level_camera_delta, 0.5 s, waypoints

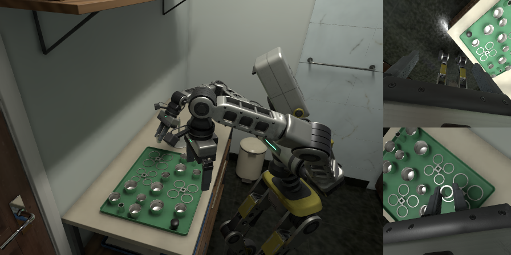R -126 690 1041, -44 84 -33, -59 1 80, 23. L 37 467 540, 0 100 0, -33 0 95, 110. Base. Camera 869, 2 52 86, 100 -5 0

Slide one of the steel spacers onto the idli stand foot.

R567465675500487500490 L500500500 B500500500
